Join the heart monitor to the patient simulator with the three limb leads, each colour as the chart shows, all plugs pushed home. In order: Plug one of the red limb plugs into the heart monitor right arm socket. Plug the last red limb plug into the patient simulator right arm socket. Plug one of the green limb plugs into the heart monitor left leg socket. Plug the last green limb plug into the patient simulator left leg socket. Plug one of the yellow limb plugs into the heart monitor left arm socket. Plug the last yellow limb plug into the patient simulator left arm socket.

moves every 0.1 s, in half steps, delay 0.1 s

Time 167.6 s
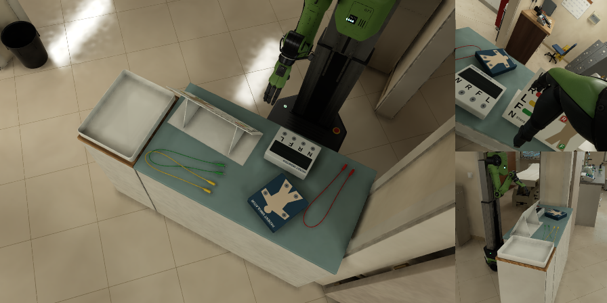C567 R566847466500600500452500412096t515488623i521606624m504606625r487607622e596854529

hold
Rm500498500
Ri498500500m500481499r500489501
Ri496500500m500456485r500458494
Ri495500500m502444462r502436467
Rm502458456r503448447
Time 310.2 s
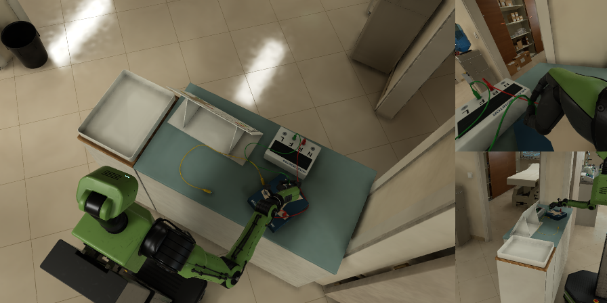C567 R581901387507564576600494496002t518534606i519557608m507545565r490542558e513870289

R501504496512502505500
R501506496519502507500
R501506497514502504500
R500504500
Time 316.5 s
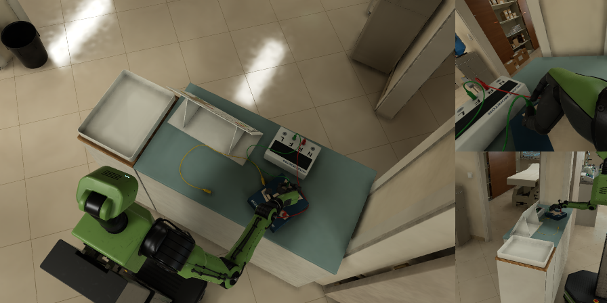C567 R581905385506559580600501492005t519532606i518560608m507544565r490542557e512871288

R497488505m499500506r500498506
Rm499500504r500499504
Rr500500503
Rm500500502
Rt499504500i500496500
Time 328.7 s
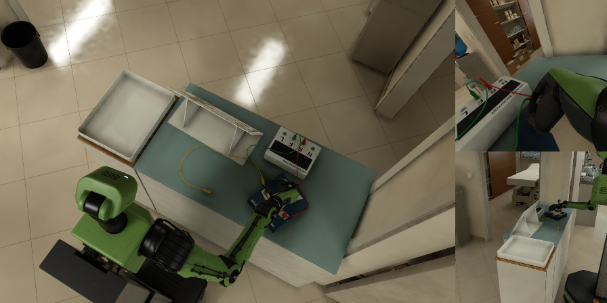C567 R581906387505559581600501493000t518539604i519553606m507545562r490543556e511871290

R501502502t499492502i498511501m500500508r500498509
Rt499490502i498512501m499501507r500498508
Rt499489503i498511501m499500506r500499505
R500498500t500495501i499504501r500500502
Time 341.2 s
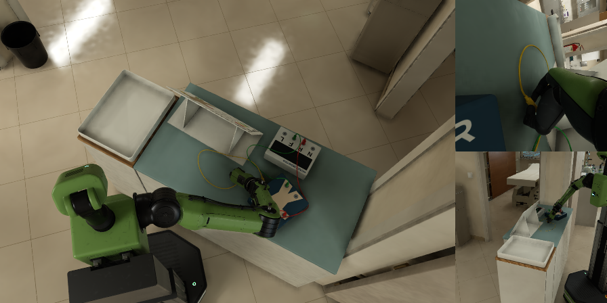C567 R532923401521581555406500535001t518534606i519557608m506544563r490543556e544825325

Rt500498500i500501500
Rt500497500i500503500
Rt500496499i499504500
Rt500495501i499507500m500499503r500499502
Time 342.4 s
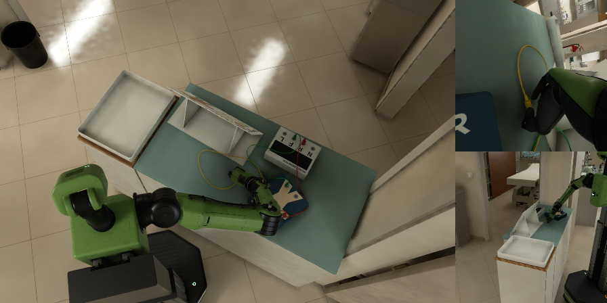C567 R532921401518583553406499533010t518529606i518565608m506543574r490540565e545822327

R504460507479498525500
R505480515471526522500
R504496526467550516500
R506502534471562513500
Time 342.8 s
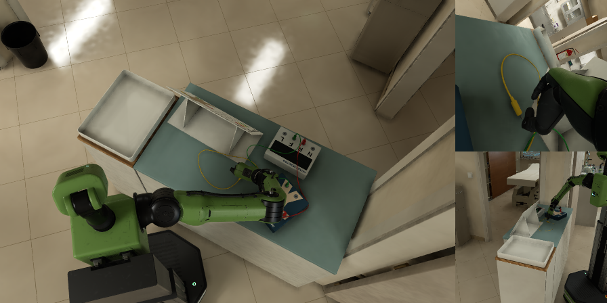C567 R533915402504591541407489535010t518529606i518565608m506543574r490540566e547815335

R507502537476566512500
R510500539482568510500
R509500537487568510500
R508500531490568509500
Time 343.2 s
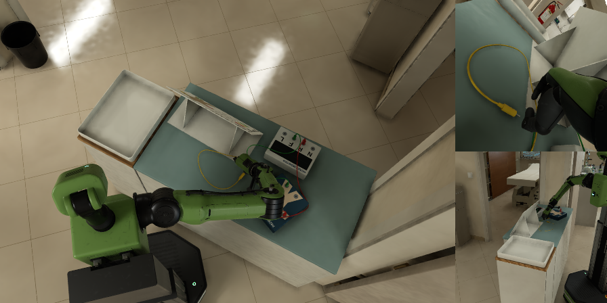C567 R534915408510597520433491574010t518529606i518565608m506543574r490540566e547814337

R506500525494570508500
R502498520497570509500
R502498512501570510500
R500498506504570511500
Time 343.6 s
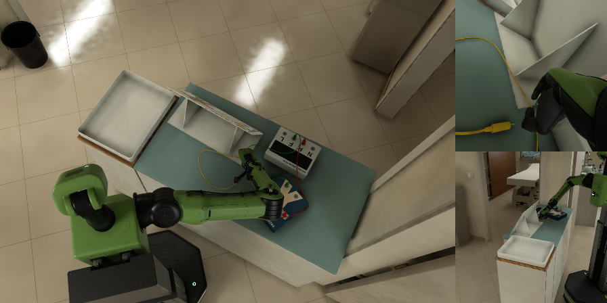C567 R536915413510599510477493597010t518529606i518565608m506543574r490540566e546815337

R499498498505570511500
R500498492508568512500
R498498488508568512500
R497498484510568512500
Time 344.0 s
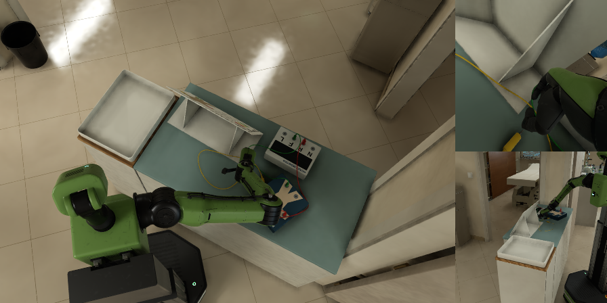C567 R536915413506599509527490596010t518529606i518565608m506543574r490540566e545821333

R496498480512568511500
R495496476512568513500
R496496474512568513500
R496496472514568510500
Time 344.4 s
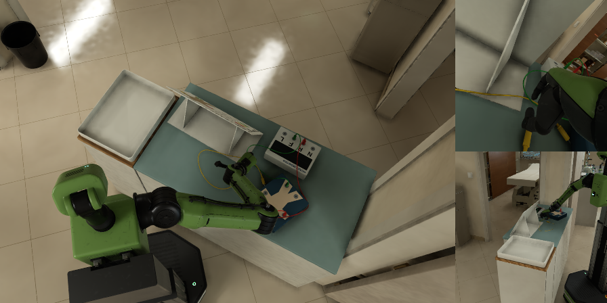C567 R535914410502599515569488571010t518529606i518565608m506543574r490540566e542829328

R493496471514568510500
R491494469513568508500
R488494468513568508500
R488494468513568507500
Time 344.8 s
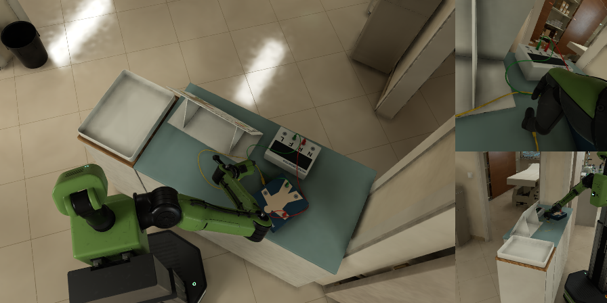C567 R534913404504597523595489529010t518529606i518565608m506543574r490540566e537840324

R487492466514570504500
R485490465513570502500
R484492467511562501500
R486494475506548500500
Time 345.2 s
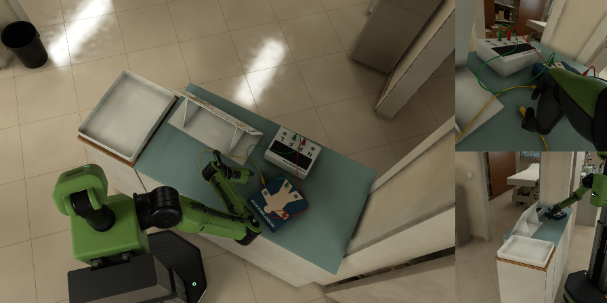C567 R531912397513595529597493479010t518529606i518565608m506543574r490540566e529851323

R491496486504530499500
R498498492502514499500
hold
hold
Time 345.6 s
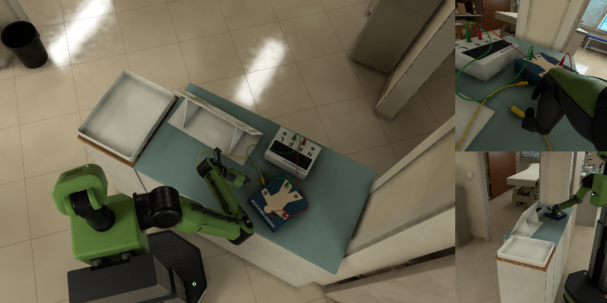C567 R529911394520594528589494456010t518529606i518565608m506543574r490540566e524856325

R500498500
R505514509503504501500
R514544525510514505500
R517560528511516507500
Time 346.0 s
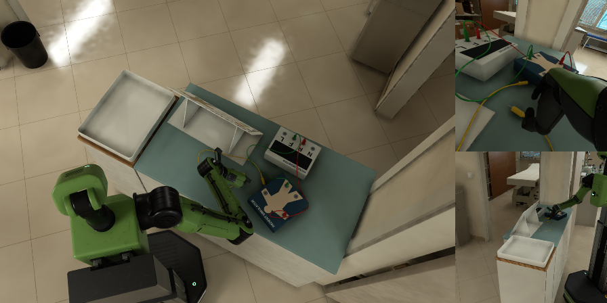C567 R530913395520593529588495454010t518529606i518565608m506543574r490540566e524856325

R510554518502510508500
R502538506495502506500
R497526499495500504500
R499516498496500501500
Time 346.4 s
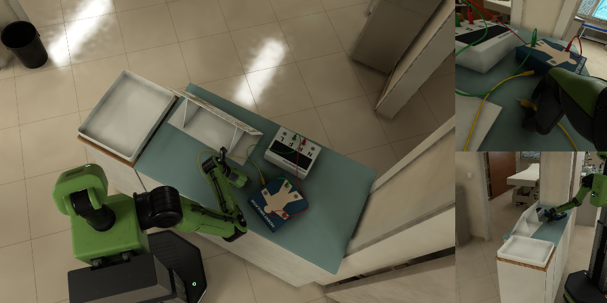C567 R532923398518594529585500448010t518529606i518565608m506543574r490540566e518861328

R500510500498500501500
hold
hold
R498502501500500500500t500504500i501496500
Rt500505500i501495500
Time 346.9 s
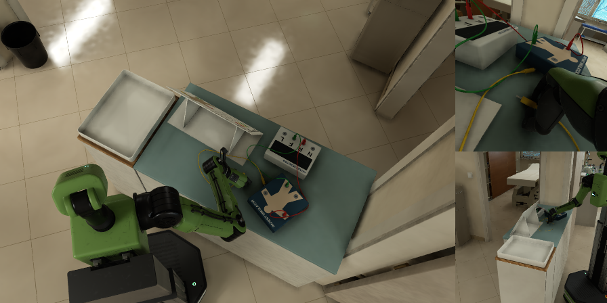C567 R532925398517595528585500448010t518529606i518565608m506543574r490540566e517862328

Ri500495500
Ri500495500
Ri500495500
Rt499501500
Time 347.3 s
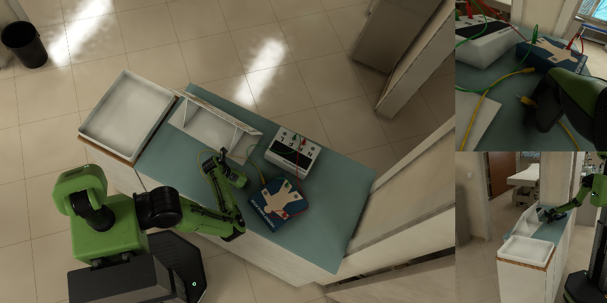C567 R532925398517595528585500448002t518534606i518559608m506543574r490540566e517862328

Rt500499499i500499499
Rt500503498i501497498m500500498r500501498
Rt501506497i501495497m500500497r500500497
R500500500m500500497
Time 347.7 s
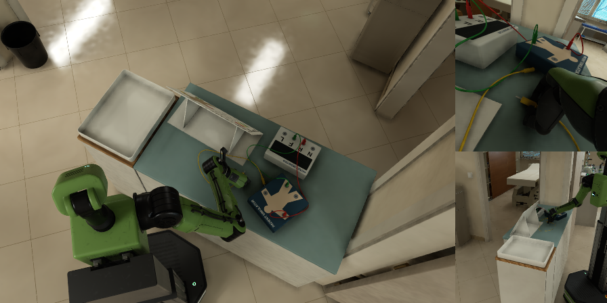C567 R532925398517595528585500448002t518533606i519558607m506543574r490540565e517862328

Ri501494498m500500497r500500497
Rt500503499i500497499m500500497r500500497
R500498500t500502500i500498500m500500497
R500492500499500498500m500500497r500501497
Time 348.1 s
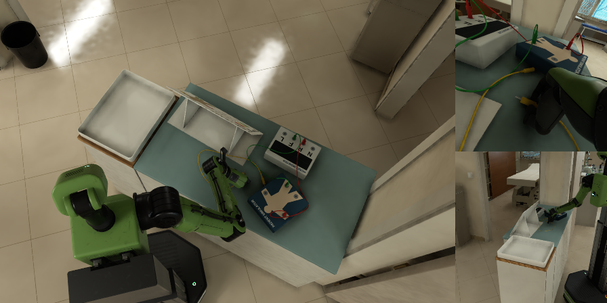C567 R532925398517595528585500448001t518534606i519557607m506543569r490540561e517862328

R500482500m500500497
R500472500499498496500t500504498i501496498
R504464499496492495500
R516460497487472492500
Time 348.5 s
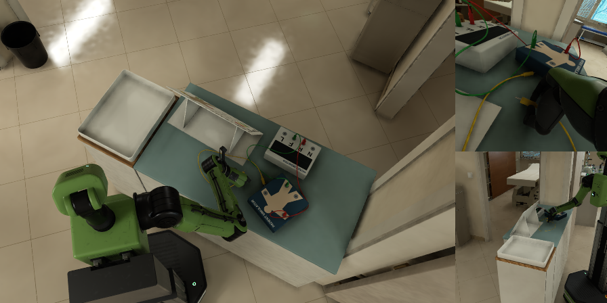C567 R532921398518594527586498449001t518534606i519557608m506543566r490541558e518861328

R528462496477454488500
R531464499471444488500
R528464504467444487500t501503499m500501499r500501499
R523464507466444485500t501504499i501495498
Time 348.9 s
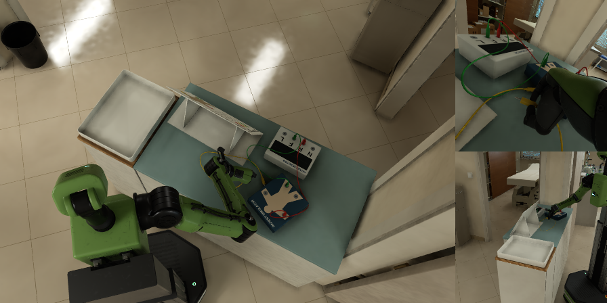C567 R537913397519597518597485480001t518534606i519557608m506543566r490541558e527853327

R518466509466444485500t501505498m500501498r500501499
R516466510464446484500r500501499
R514468510464448484500t501504498i500496498
R514468512463448482500
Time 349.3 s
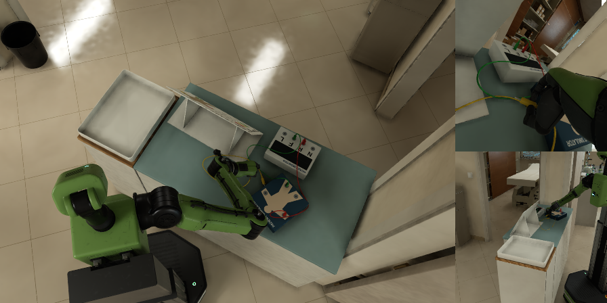C567 R541906398525597501594475523001t518534606i519557608m506545564r490543557e534843327

R512468513463448482500m500500501r500499501
R510468513462448480500
R508470512462448480500
R506470513462450478500
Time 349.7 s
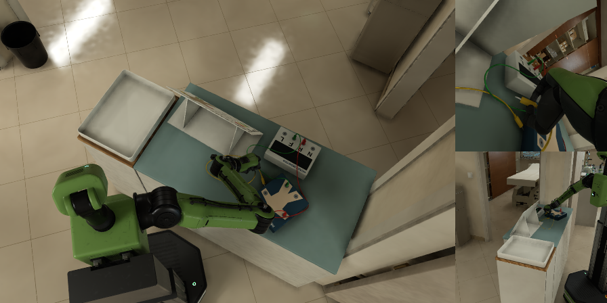C567 R544899400540591488574475562001t518534606i518557608m506545564r490542558e540834330

R505472511464452478500
R503478510469462482500
R502486508477472486500
R501492504487486493500
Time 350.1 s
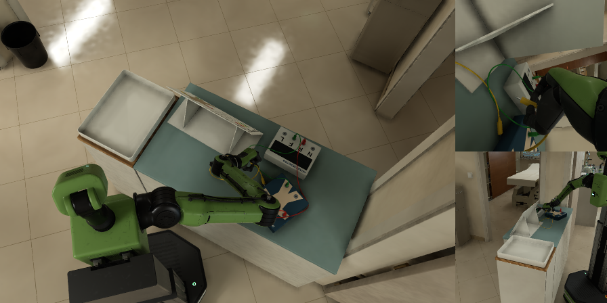C567 R546894402556581483550483585001t518534606i518557608m506545565r490542558e544824335

hold
R499500498500500500500
hold
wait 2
B500500497
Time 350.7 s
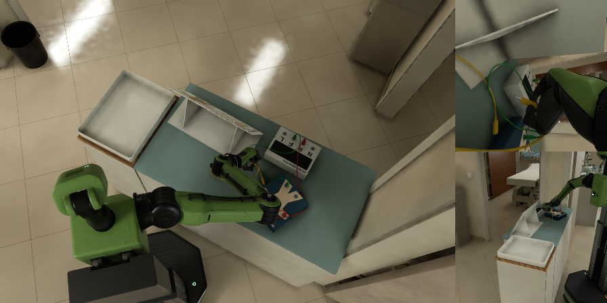C567 R546893403560578483544486589001t518534606i518557608m506545565r490542558e544823335

B500500485
B500500467
R501500497 B500500453
B500500452
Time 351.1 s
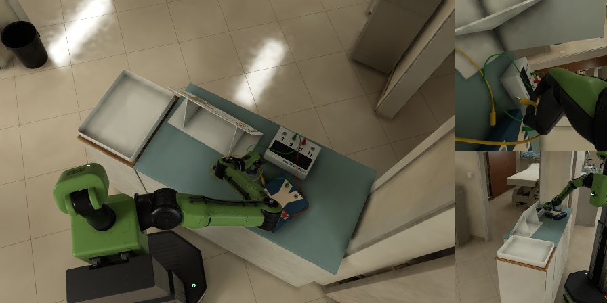C567 R552893396559578479549486586001t518534606i518557608m506545565r490542558e546823331

B500500464
hold
R497498505
hold
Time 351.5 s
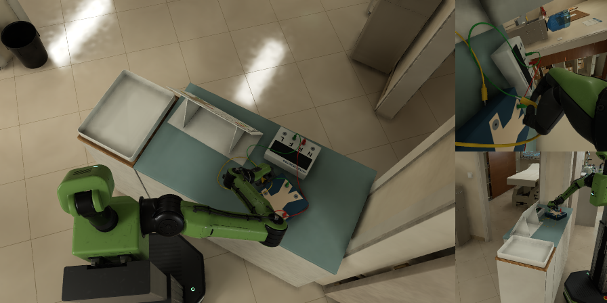C567 R560893384557578474557486581001t518534606i518557608m506545565r490542558e548822318

hold
R499500498
hold
hold
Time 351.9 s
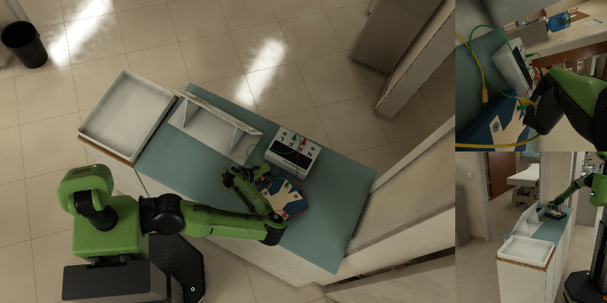C567 R559893385557578475556486582001t518534606i518557608m506545565r490542558e548823319

R499496504499498498500
R507482523494490494500
R517466547488480487500
R529456575483468484500
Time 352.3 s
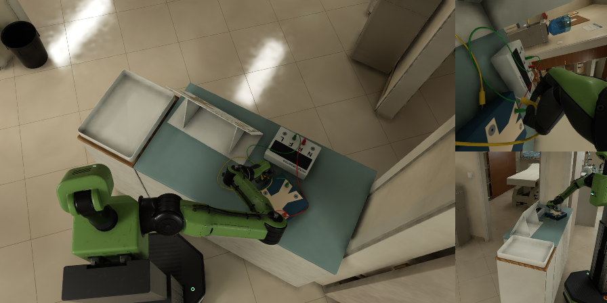C567 R560891388560576475552487584001t518534606i518557608m506545565r490542558e548822319

R537454593482460483500
R543462606483452484500t500505498
R545474610485448486500t500506498i501495497m500500499r500501499
R547486611488444487500i501494497
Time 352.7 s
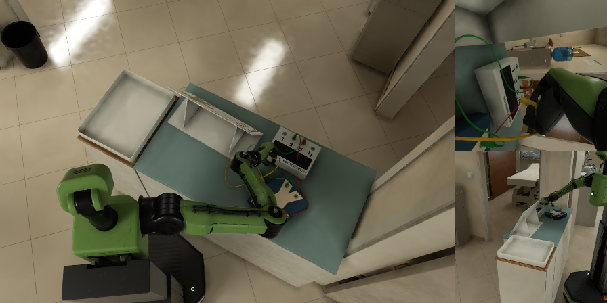C567 R568883408574566486524494597001t518534606i518557608m506545565r490542558e548823325

R548494613493440485500t501507497i501493496r500501498
R546504614498438482500t501508497m500500499
R541514611503436476500t501508496
R533536601508436470500
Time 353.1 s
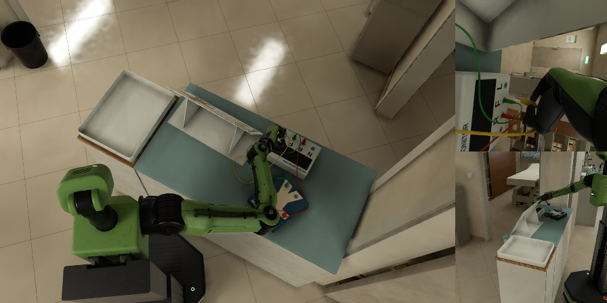C567 R578883431581557515483499599001t518535606i519556608m507545563r490543556e544833329

R526554584512440465500
R520560557512454465500
R513552529511468469500
R505534511507482481500
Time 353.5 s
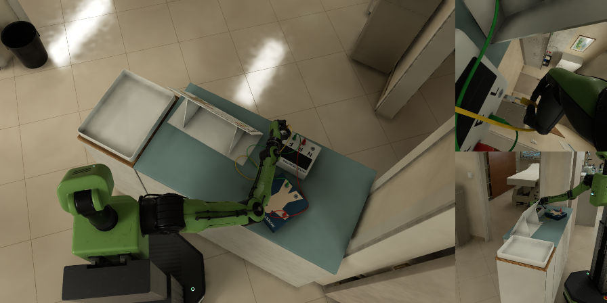C567 R583892447581535547449501586000t518535606i518557608m507545563r490543556e533848339

Rt500506497i501493497
R500502500t500504498i501495498
Rt500503499i501496499r500500501
Ri501496498m500500501
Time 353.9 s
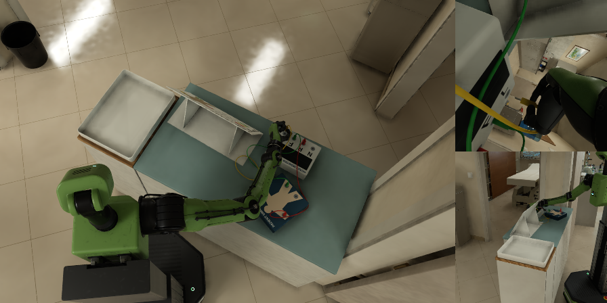C567 R583895448580529552445502583001t518535606i518557608m507545563r490543556e529851342

R499506498503498503500r500499502
R498514494508494504500m500500502
R500516494508496504500
R499512498
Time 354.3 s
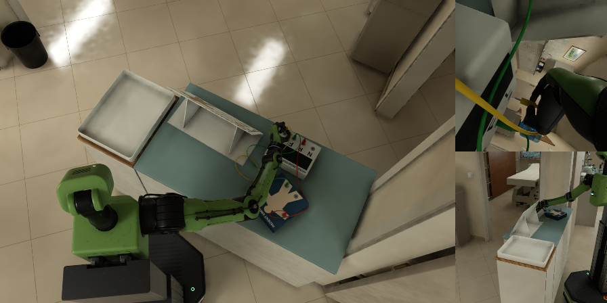C567 R583897447578529555443498582001t517534606i519557608m506545564r490542558e529851343

R501508502
R500508500
R500506500
R498506501
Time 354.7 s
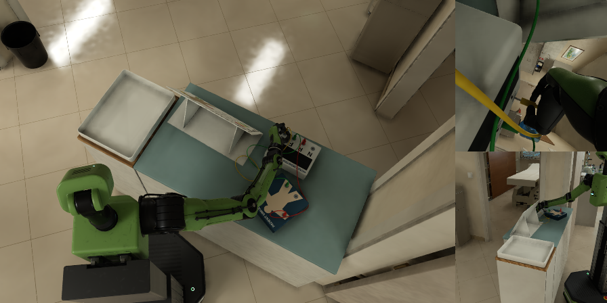C567 R583898448578529555443497582001t517534606i519557608m506545565r490542558e528852344

R498506501
R500506500
R500506500
Rt501505498i501495498
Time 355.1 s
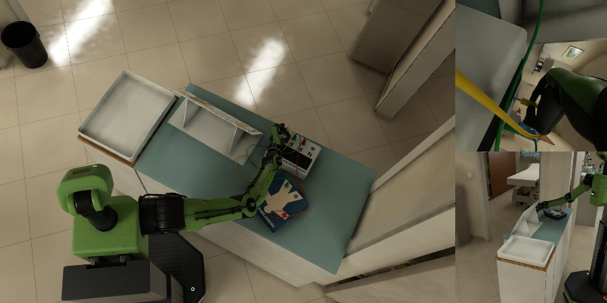C567 R583899448578529555443497582001t517534606i519557608m506545565r490542558e527852345

Rm500500499
Rt502506497i501494497r500501499
R502502499498502501500t502508497i501492496
Rt502510496i501491495m500500499
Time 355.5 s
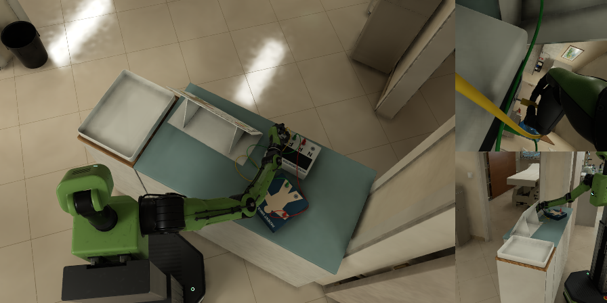C567 R583899448578529555443497582001t517534606i519556608m507545564r490542558e527853345

R504504499i502490494r500500499
R502506499t502510495
R502508499
R501512497
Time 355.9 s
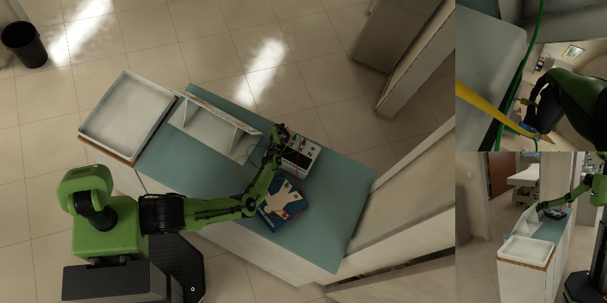C567 R583900448579529555444497583000t517535606i521556608m507545563r490543556e527853345

R501514497
R501514497
hold
hold
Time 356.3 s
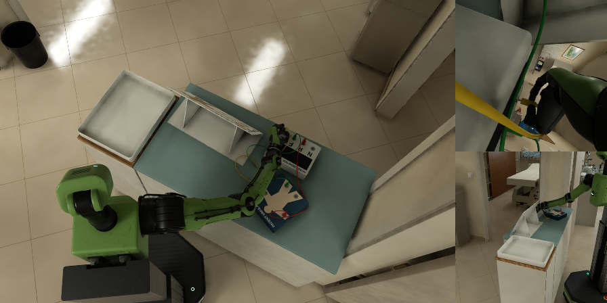C567 R583900448579529555444497583000t517535606i521556608m507545563r490543556e526853346

R505510496t502511494i500489493
R506510494498502501500t502512494i500488493m500501499
R506512494i499487492
R505512494
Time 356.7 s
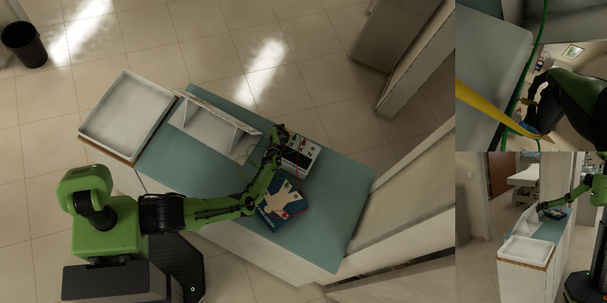C567 R583901448579529554444497583000t517536605i524557609m507545563r490543556e526853347

R501508497
hold
hold
R502504499t502506497i502493496
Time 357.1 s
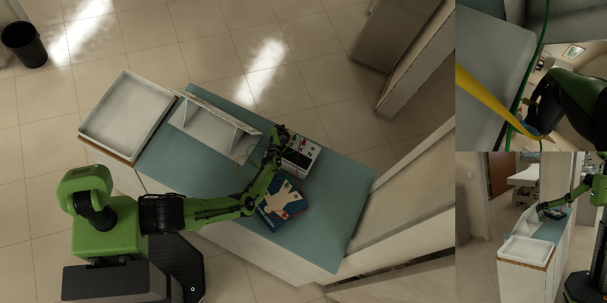C567 R584901447579529554444497583000t516536605i518557608m507546562r490543556e526853347

R502502499t501500500i500499500
Rt500498500i500501500
R502502499t500497500i499502500
R502492499i500502499
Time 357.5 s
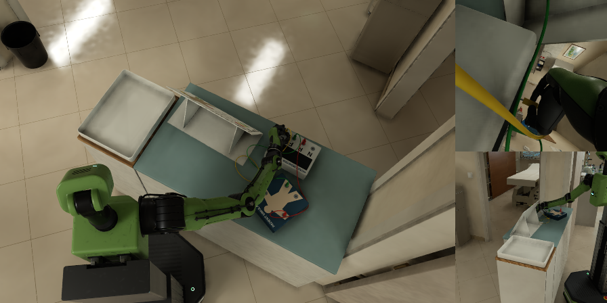C567 R584902447579530554444497583002t516535605i518559609m507546562r490543556e526853346

R501480502500498500500
R501474502t500501500
R498476501i499502500m500500501r500500501
R498486501500498500500t501500501i500502500m500499505r500498505
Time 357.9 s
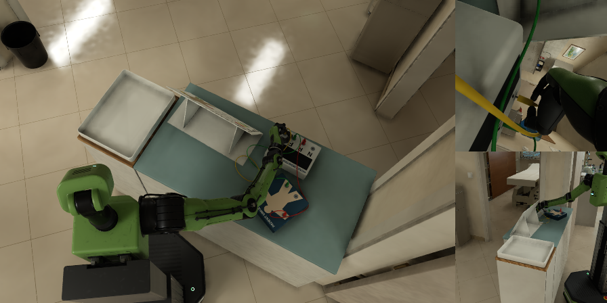C567 R584898447579530554444497583005t516533605i518560608m507546563r490543556e528852345

R498494501i500501500m500499506r500497506
Rt501499501m500500506r500498507
Rm500500506r500499505
Rt501500500m500499505
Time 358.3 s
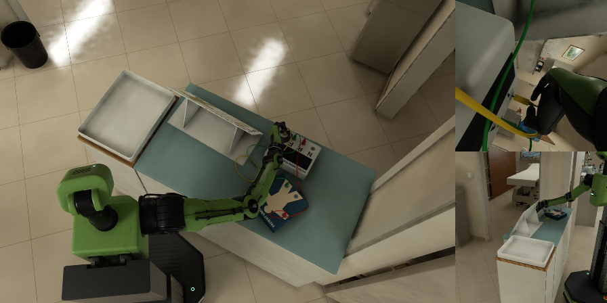C567 R584897448578530555443497582005t517533606i518562608m507545569r490540563e529851343

Rt501500500m500500502r500500502
R498498501m500500502
R497496499500498500500m500500502
R497496497m500500501
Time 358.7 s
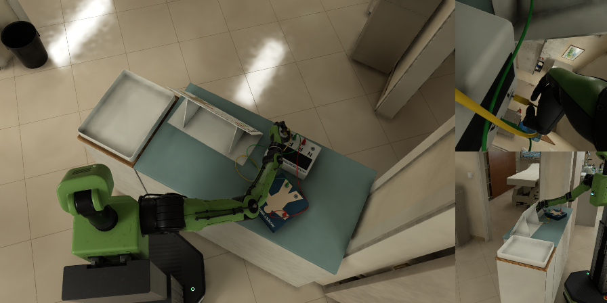C567 R584897448578530555443497582005t517533606i518562608m507544573r490540566e529851343

R499498496500498500500m500499501
hold
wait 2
Rt500505500i500495500
hold
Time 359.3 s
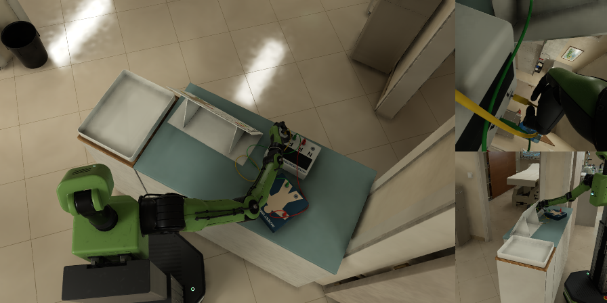C567 R584896447578530556442497582005t517533606i518562608m507543574r490540566e529851342

Rt500504500i501495500
Ri501494500
Ri501495500
Rt500496500i500497499
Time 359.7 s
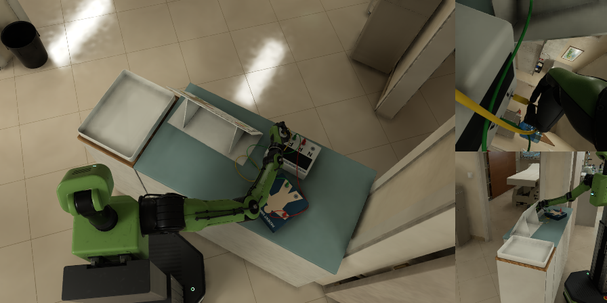C567 R584896447578530556442497582000t518537606i519556608m507543574r490540566e529851342

Rt501504497i501493496m500500499r500500499
Rt501512493i502488492m500500497r500500497
R500500500t502517490i503485489
Ri503485489m500500497r500500497
